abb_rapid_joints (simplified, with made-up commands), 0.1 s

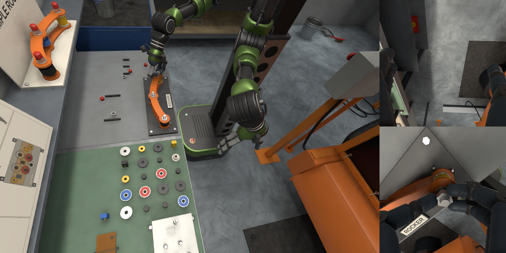R joints -40 0 91 9 -55 165, 410 72 67, -4 -4 -100, -62 -79 5, 11, tips 0 -14 128, 12 13 130, -12 13 130. L joints 64 -8 109 -40 -108 -77, 161 540 130, 3 8 -100, -100 7 -2, 126, tips 0 75 145, 12 -74 147, -12 -74 147. Torso joints 825. Base. Camera 464 762 702, -21 -50 -84, -97 20 12
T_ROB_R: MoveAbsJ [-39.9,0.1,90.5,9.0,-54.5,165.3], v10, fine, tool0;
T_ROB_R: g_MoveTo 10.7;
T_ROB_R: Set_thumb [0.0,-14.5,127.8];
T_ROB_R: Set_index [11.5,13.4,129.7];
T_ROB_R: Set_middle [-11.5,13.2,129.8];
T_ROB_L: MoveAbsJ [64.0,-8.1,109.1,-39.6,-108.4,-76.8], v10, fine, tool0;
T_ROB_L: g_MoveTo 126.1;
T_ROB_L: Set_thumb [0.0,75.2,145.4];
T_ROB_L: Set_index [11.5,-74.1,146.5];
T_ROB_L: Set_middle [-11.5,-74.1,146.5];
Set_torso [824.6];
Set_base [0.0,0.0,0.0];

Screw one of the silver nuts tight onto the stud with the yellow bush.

T_ROB_R: MoveAbsJ [-38.2,0.8,89.7,19.3,-58.4,146.2], v500, fine, tool0;
T_ROB_R: g_MoveTo 14.7;
T_ROB_R: Set_thumb [0.0,-17.0,127.3];
T_ROB_R: Set_index [11.5,16.0,129.2];
T_ROB_R: Set_middle [-11.5,15.8,129.3];
T_ROB_L: MoveAbsJ [64.0,-8.0,109.0,-39.6,-108.4,-76.8], v10, fine, tool0;
Set_base [-0.1,-0.1,0.0];
